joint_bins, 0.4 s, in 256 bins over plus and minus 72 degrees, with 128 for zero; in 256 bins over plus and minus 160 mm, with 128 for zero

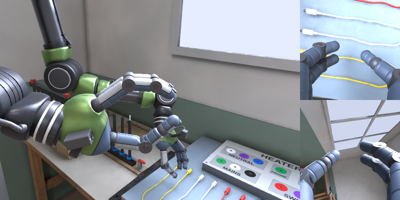R joints 0 -48 141 0 -28 0, 405 -222 508, 97 0 25, -25 0 97, 30, tips 0 -24 146, 12 23 147, -12 23 147. L joints -3 3 80 44 -90 39, 510 87 166, 39 -27 -88, -65 -76 -5, 32, tips 0 25 145, 12 -24 146, -12 -24 147. Torso joints 836. Base. Camera 357 -504 619, 8 94 -34, 100 -8 3

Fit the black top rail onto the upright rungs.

128 128 128 128 128 128 61 128 128 128 128 128 128 128 128 128 135 120 132 131 139 147 65 128 128 128 128 128 128 128 128 128 128 128 128 128
